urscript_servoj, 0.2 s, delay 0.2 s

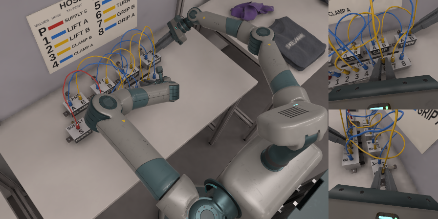R joints 82 41 -94 57 -44 54 -72, 815 -259 921, 28 69 -67, 93 -37 0, 13. L joints 96 6 -116 105 -142 73 110, 688 -73 919, 74 -10 -67, -14 -99 -1, 13. Torso joints 700. Base. Camera 91 460 2038, 33 -39 -86, -66 -74 9
servoj([1.4262, 0.7141, -1.6372, 0.9906, -0.7698, 0.9501, -1.2518]) # right
rq_move(230) # right
servoj([1.6710, 0.1098, -2.0302, 1.8294, -2.4855, 1.2706, 1.9169]) # left
rq_move(230) # left
set_torso([0.700])
set_base([0.000, 0.000, 0.0000])

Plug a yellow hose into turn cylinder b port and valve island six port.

servoj([1.3907, 0.6966, -1.6266, 0.9536, -0.7631, 0.9465, -1.2874]) # right
rq_move(255) # right
servoj([1.6385, 0.1051, -2.0488, 1.8074, -2.5208, 1.2535, 1.9337]) # left
rq_move(255) # left
set_torso([0.697])
set_base([0.000, 0.000, 0.0002])
